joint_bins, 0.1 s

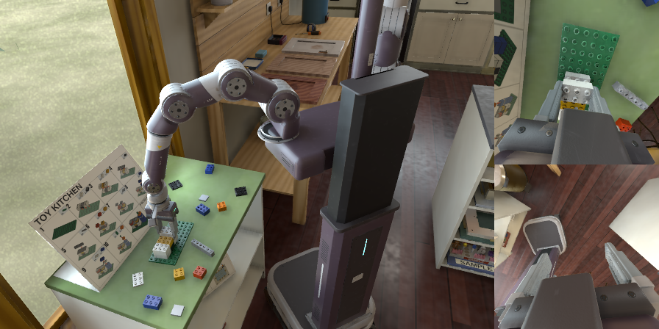R joints 46 11 20 123 0 26 -46, 262 -397 305, 0 0 -100, 0 -100 0, 94. L joints 81 57 35 70 0 19 -117, 125 591 58, 0 -1 -100, -59 -81 1, 46. Torso joints 819. Base. Camera -754 634 945, 74 -30 -60, -41 -91 -5

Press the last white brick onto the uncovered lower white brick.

128 128 128 128 128 128 128 255 128 130 128 126 128 128 128 98 128 128 128 128
